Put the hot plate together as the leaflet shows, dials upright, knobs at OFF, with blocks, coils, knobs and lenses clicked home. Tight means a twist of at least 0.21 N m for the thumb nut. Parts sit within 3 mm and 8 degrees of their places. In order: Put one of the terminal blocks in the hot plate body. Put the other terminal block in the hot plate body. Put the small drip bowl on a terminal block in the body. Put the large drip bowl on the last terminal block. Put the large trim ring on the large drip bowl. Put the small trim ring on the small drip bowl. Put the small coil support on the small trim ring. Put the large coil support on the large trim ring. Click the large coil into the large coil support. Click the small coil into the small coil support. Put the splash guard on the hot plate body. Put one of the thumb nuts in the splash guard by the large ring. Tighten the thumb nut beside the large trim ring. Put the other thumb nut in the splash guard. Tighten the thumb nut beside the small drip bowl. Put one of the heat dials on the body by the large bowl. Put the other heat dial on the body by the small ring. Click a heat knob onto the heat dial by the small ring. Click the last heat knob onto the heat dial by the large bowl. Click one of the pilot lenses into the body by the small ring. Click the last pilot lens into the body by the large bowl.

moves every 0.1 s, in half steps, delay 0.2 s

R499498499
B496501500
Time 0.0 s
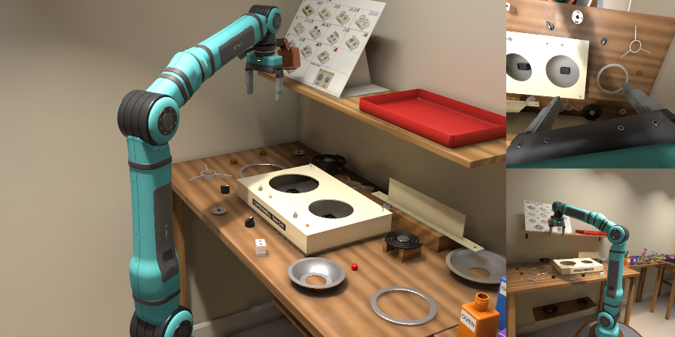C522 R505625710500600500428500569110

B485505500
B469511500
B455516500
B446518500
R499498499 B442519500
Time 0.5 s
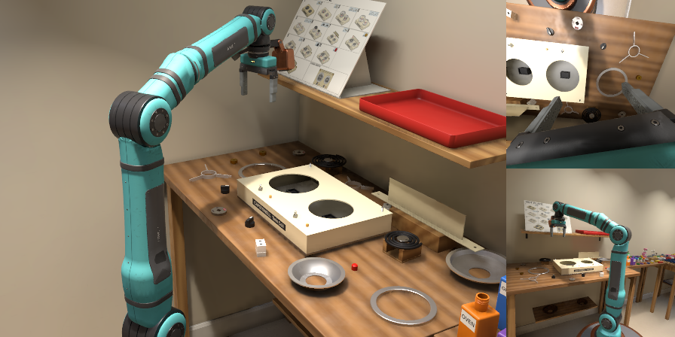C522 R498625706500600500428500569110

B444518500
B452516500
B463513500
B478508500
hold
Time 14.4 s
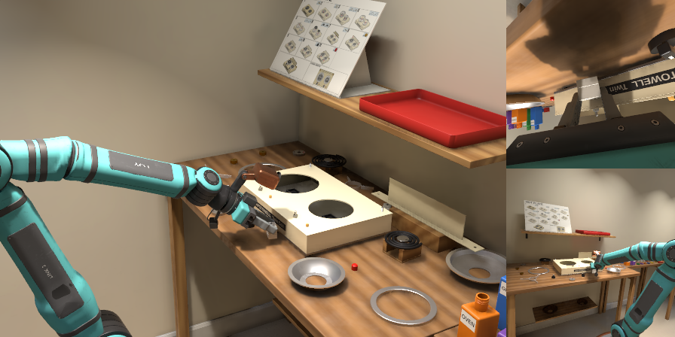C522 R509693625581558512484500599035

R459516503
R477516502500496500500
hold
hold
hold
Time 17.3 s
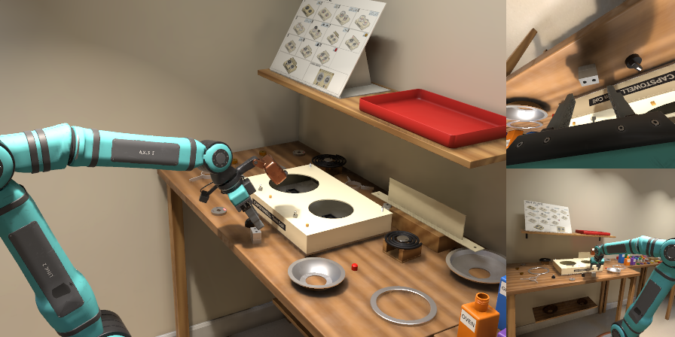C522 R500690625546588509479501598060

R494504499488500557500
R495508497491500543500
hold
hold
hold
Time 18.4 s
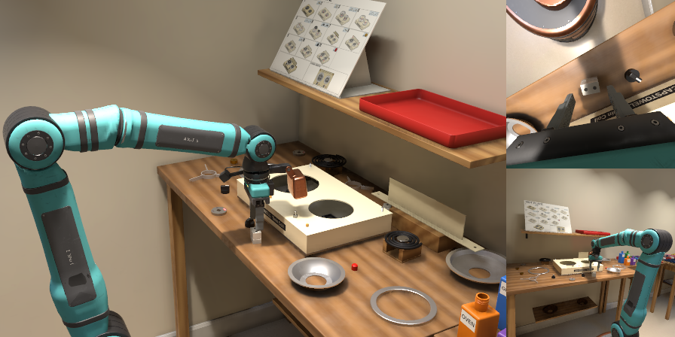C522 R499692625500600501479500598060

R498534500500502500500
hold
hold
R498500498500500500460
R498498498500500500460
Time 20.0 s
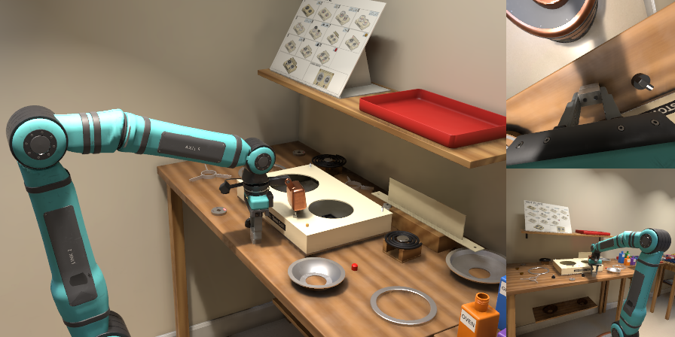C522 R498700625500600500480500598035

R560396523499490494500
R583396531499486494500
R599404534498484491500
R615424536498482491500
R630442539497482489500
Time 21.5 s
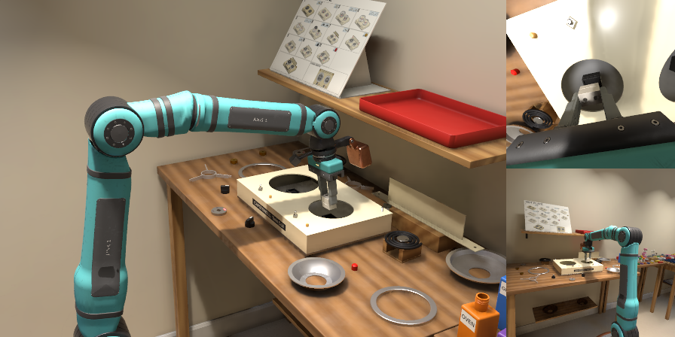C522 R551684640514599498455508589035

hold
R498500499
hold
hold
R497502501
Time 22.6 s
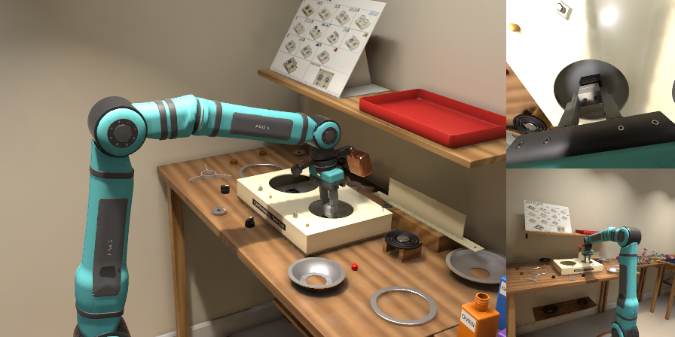C522 R551689640515599498455508589035

R496498500501500507500
R497500501502500514500
R500500500503500517500
R500502500503500520500
R501506498503500520500
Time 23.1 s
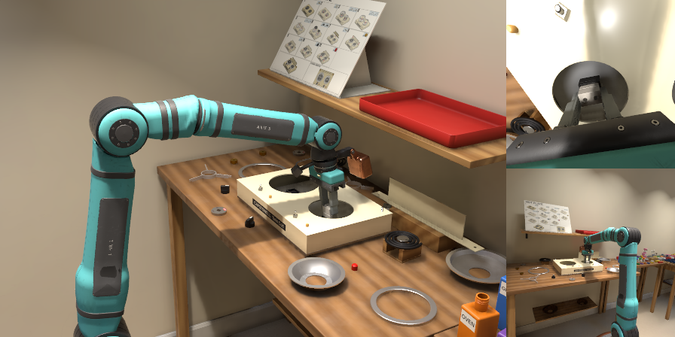C522 R551690640512599499455507589035

R501514498501500516500
R501522498
R500530500500500504500
R498532499
R498532499
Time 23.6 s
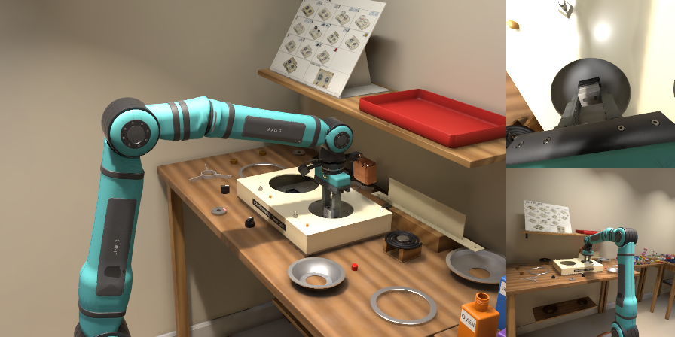C522 R551692640500600500454500589035

R498530499
R498514499
R498496499
R498492499
hold
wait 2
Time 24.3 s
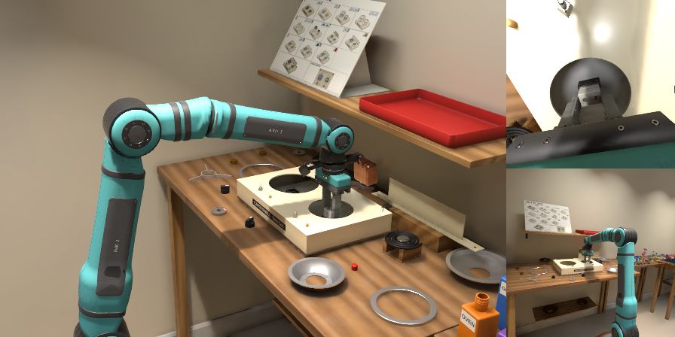C522 R551692640500600500454500589035

hold
R498494499
R498496499500500500510
R498498499
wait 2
R497494501
R497474501
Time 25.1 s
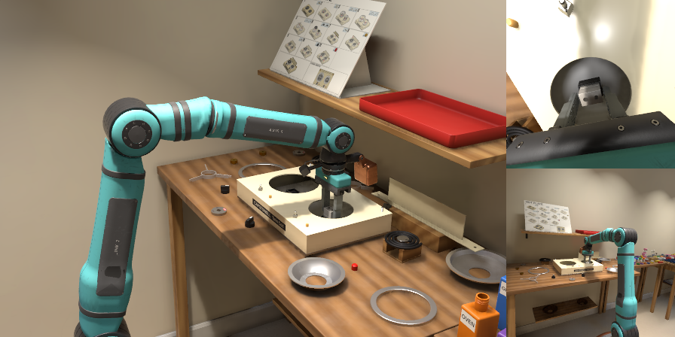C522 R551692640500600500454500589045

R497452501498502499500
R501440503494510495500
R504440506489520490491
R506454510482532482500
R509466513478542476500
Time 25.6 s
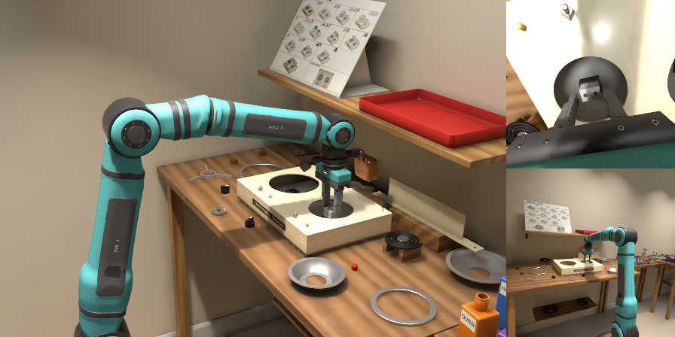C522 R551687640500600499455501589045

R512478514476548470500
R512484513475550468500
R513490514477550464500
R511492515478548465500
R512494516480546463500
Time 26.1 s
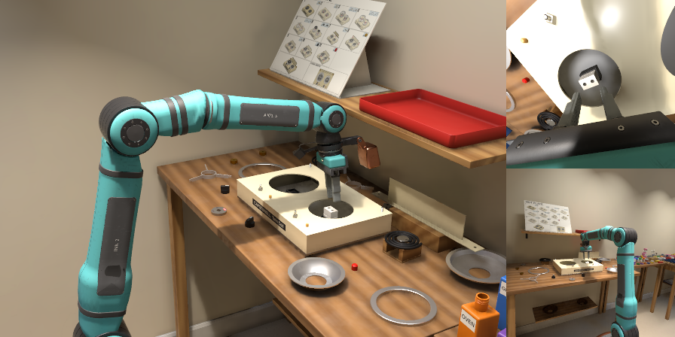C522 R554681642512598485481518597036

R513494515482544463500
R514494516483542460500
R516494517484542459500
R517496517487540458500
R519496518487540458500
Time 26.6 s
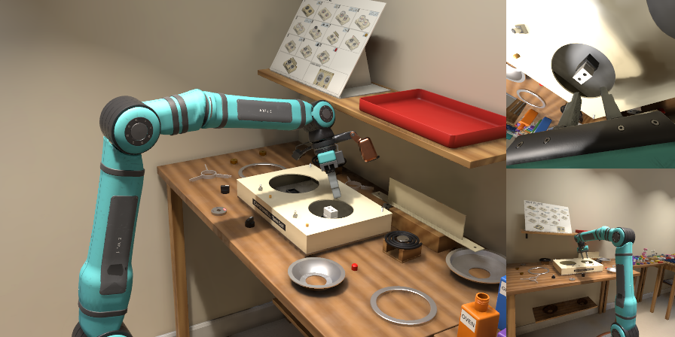C522 R557680645528589464519531593036

R523498520488538458500
R530498525489538457500
R539498530490538456500
R546500536491536457500
R559500542492536455500
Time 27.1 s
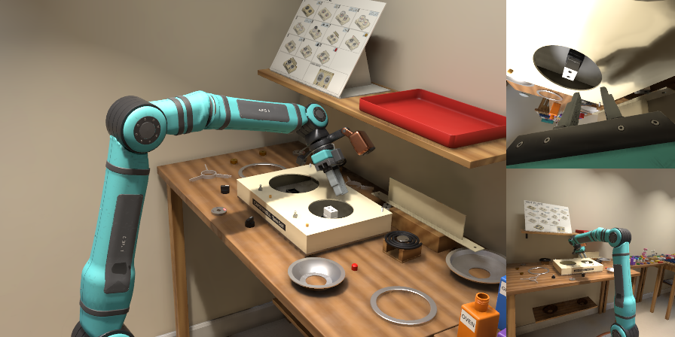C522 R561680649539577450548529583036

R572500548493536455500
R589498558493536456500
R605496562492536457500
R616500563490534461500
R616502557490532465500
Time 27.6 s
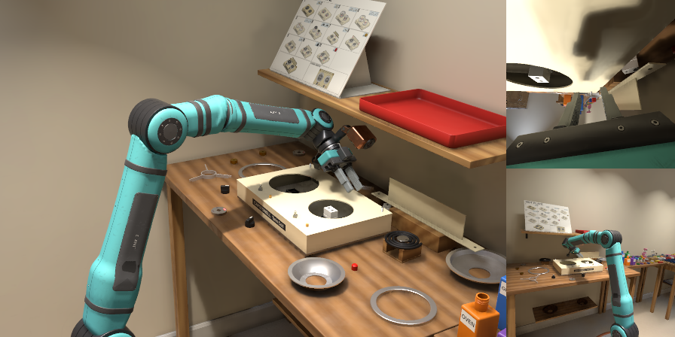C522 R572680657545562436573515567036

R600506537490526473500
R575504517493518481500
R547502501
hold
hold
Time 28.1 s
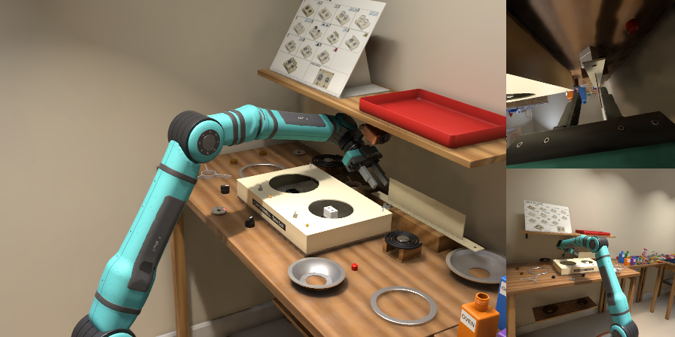C522 R594681666543548424587501550036

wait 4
R497496501
hold
hold
R506496485
R516498468
R526498450
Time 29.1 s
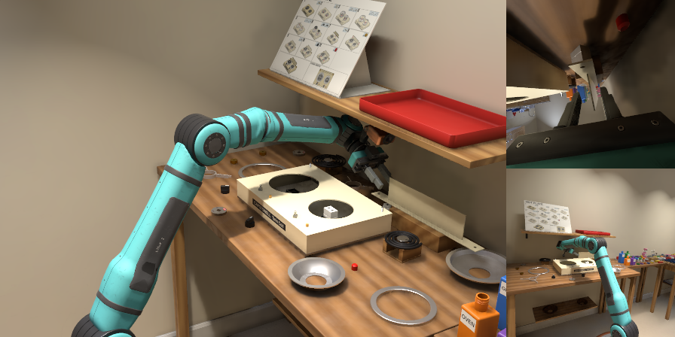C522 R596681666543547423587500549036

R531500441
R530500439
R532500440
R529500445
R525500452
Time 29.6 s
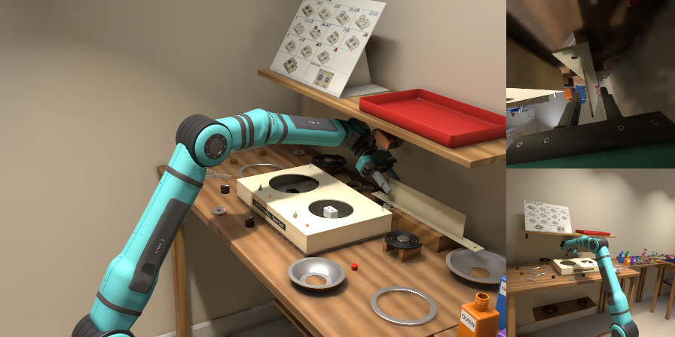C522 R602682656543547423587500549036

R517500466
hold
hold
R499496497498500499464
hold
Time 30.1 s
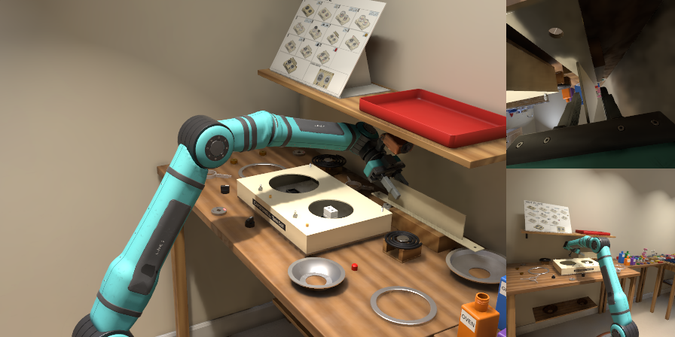C522 R605682650543547423587500549036

hold
hold
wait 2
R504492493500502500500
R511488485
R523486472500504500500
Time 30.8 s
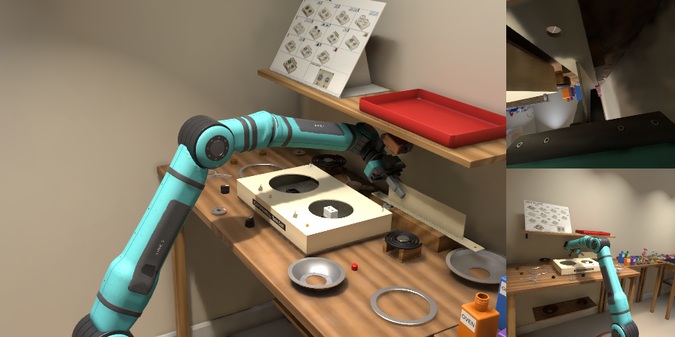C522 R605682649543547423587500549003

R530488462
R537490457499506497500
R541492454
R541492454497506496500
R537496456
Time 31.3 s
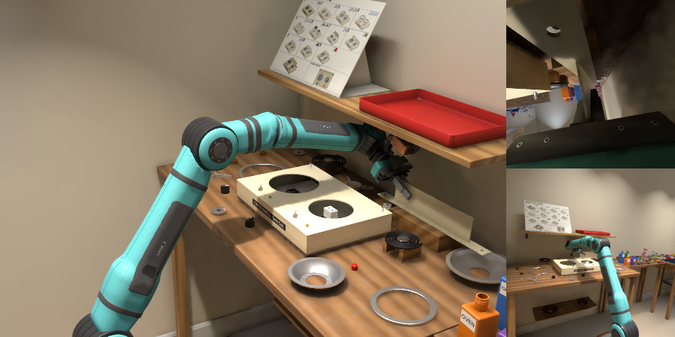C522 R610681645541548423588500547003

R528500467496504498500
R518504478
R508504488
R500502496500500500533
hold
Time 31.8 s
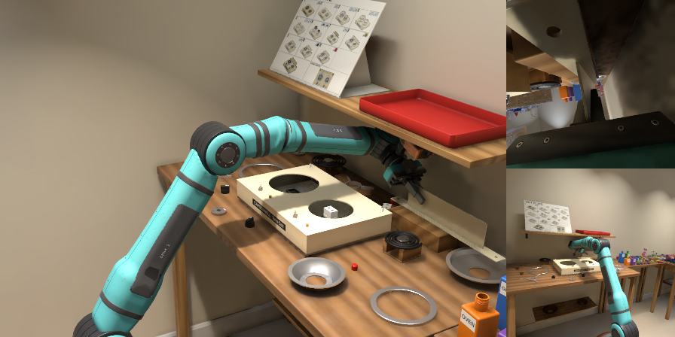C522 R617682637539547421590500544003

R498498499500500500500
R498498499
hold
hold
R487496522
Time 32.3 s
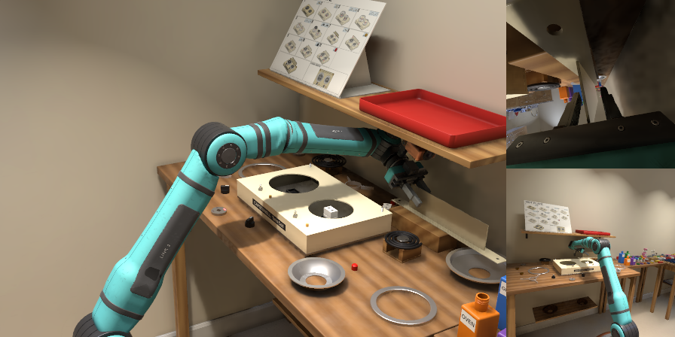C522 R617682637539547421590500544036

R476494544
R465492567
R458492575
R456494581
R453496582504496502500
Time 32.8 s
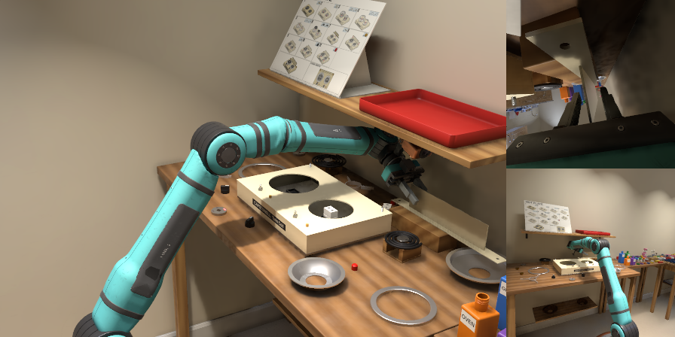C522 R615682641539547421590500544036

R447508576512484504500
R439518568521470506507
R438524554528460508500
R442526545531456511511
R453526532530454512500
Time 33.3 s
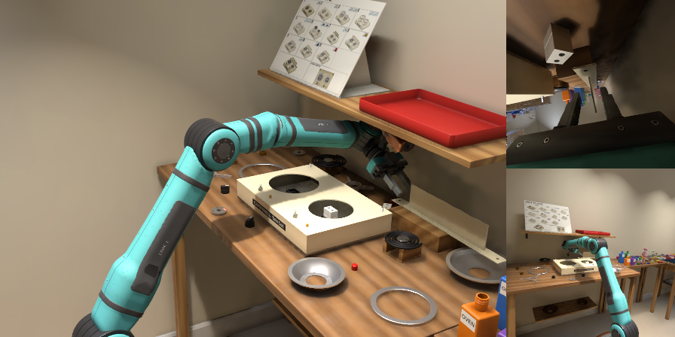C522 R605683657545552427586499552043

R464524523528452516500
R471518513526450519500
R476514508521448522500
R480516505515448524500
R483516504512448527500
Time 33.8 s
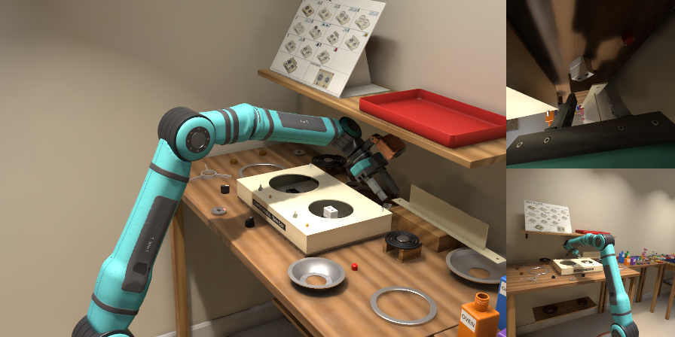C522 R598688662556567451569495572053

R482516503507452527500
R482512502507458526500
R483506502505468522500
R486502502504478518500
hold
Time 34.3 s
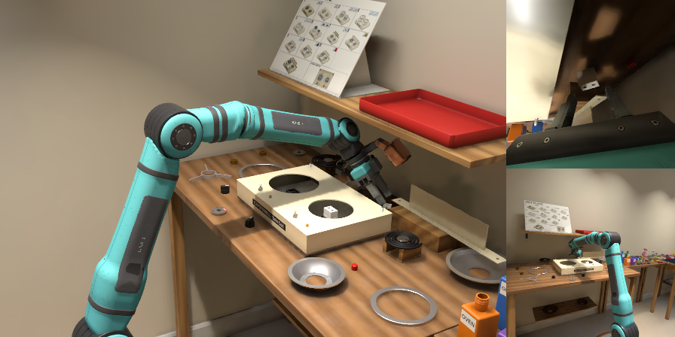C522 R595692663556579475543499590053

hold
hold
hold
hold
R507512495
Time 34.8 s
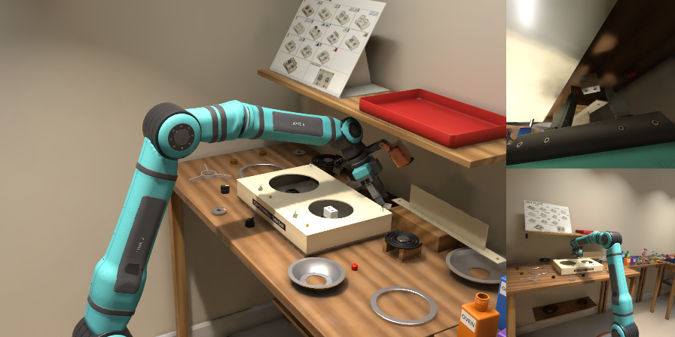C522 R593692663551584481534500594053

R515524495500502500500
R521536493
R521534493
R513524495
hold
hold
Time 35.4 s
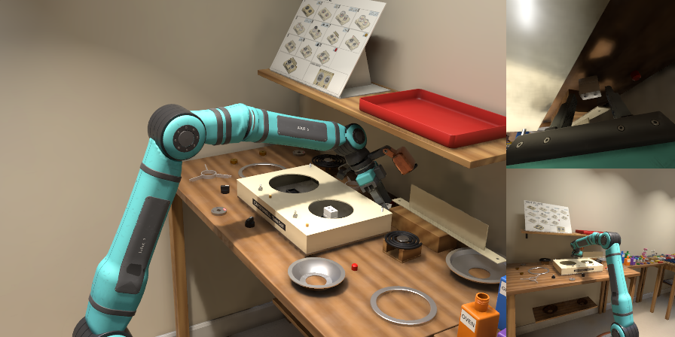C522 R596697662551584481535500594053

R499498498500500500460
R497496499500500500460
R497496499500500500462
hold
hold
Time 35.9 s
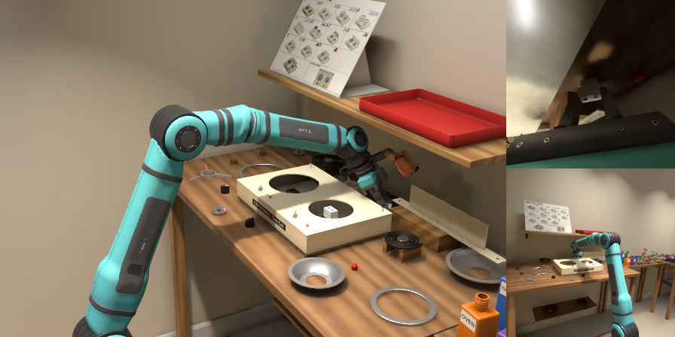C522 R597699662551584481535500594035

hold
R491482503501498497500
R481466511501494497500
R464454530501482491500
R447450549502470487500
R431444564502458482500
R418432570501450483500
R409422569499446488500
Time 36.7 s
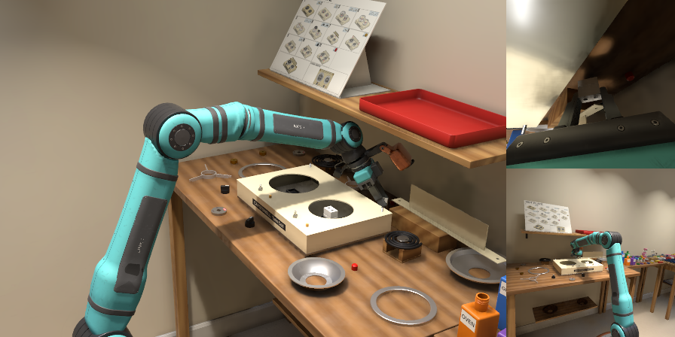C522 R593694665554583485528499596035

R399416565499446494500
R387430555498450500500
R373448543496454506500
R357470529498456510500
R345484522499458510500
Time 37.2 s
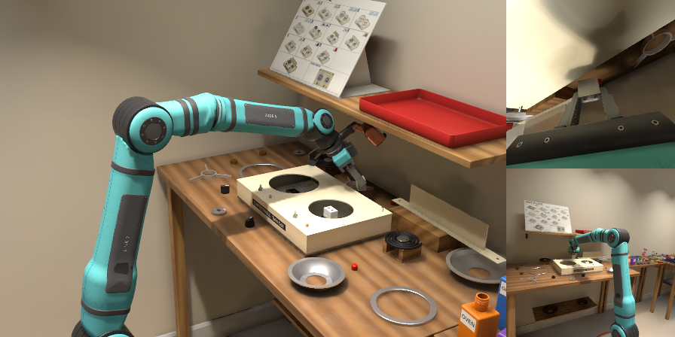C522 R577681678562578504495498600035

R337492516503460507500
R337494515508462502500
R344494517511466497500
R359496519515470494500
R391512516515476495500
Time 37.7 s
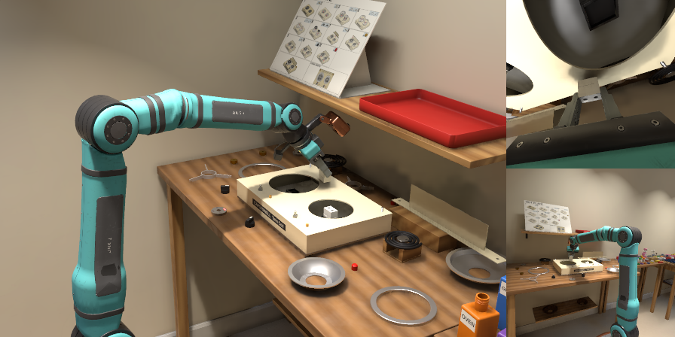C522 R546677683556580522466498594035

R425530512512484497500
R457546507507490499500
R479552503
R491538500
hold
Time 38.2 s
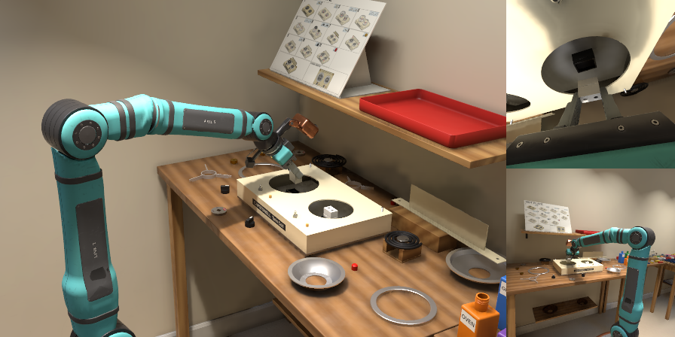C522 R529681686554576535454492589035

R496508498
hold
R498498499
hold
hold
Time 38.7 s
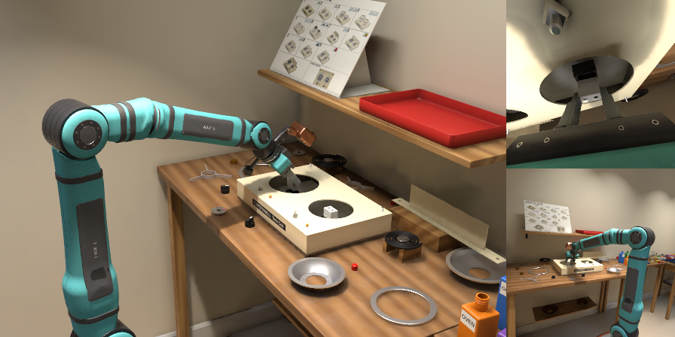C522 R528686686554576535454492588035

hold
hold
R499498497
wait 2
R499502497
R498508499
R498512499
R498510499
R497506496
R497502492
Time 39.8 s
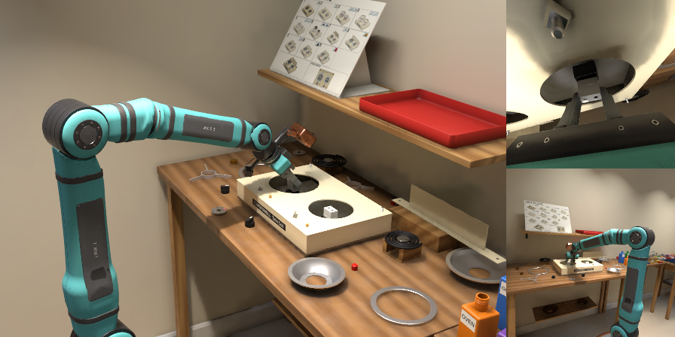C522 R528687686554576535454492588035

R497500494497500501500
R498500495494500503500
R499502497488500505500
R498502499484500510500
R500506500481500510500
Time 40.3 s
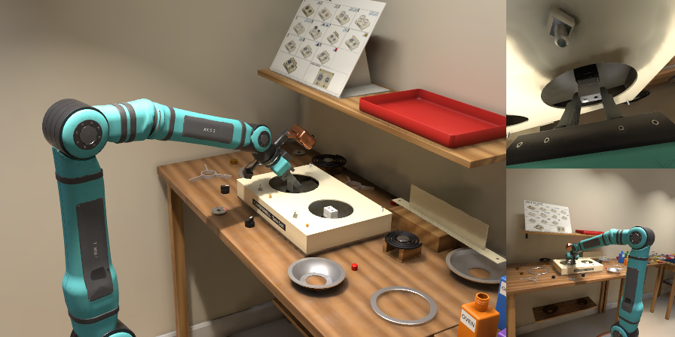C522 R528688685554577535454492588035

R500508500481500510500
R500516500485500508500
R502522501
R502530501
R502532501
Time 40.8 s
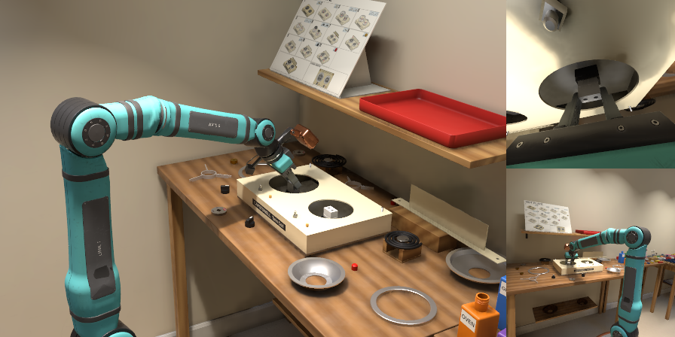C522 R529689686549583527454499589035

R503530499
R503526499
R501512498
R497496496
R497492496
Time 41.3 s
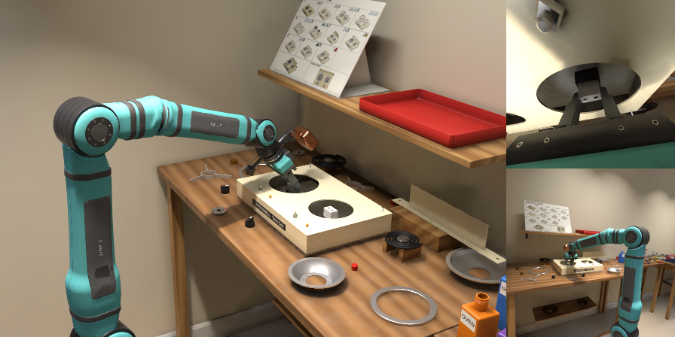C522 R529690686549583525454500589035

hold
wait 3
R497494496
R499498497499500502510
hold
hold
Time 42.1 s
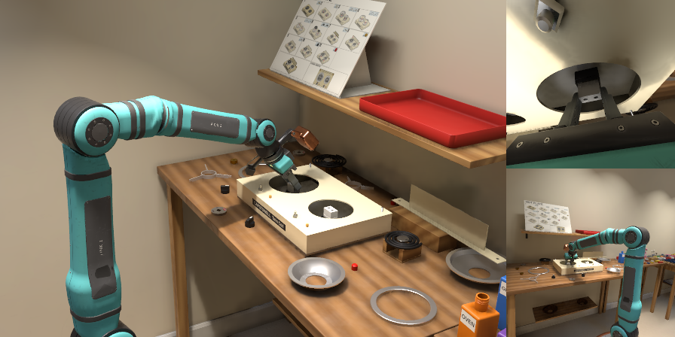C522 R529690686549584525454500589035

hold
R498494499
R498474499
R497452496
R496440482496498498500
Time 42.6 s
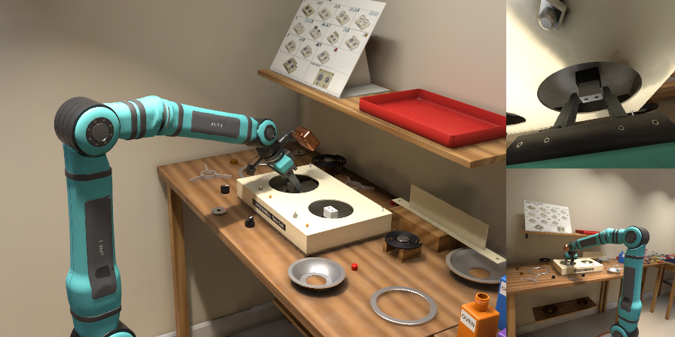C522 R529690686548584525454500589045

R493438461491496495496
R488450424483490493500
R484462390476486490494
R480474364470482488500
R477486351467480488495
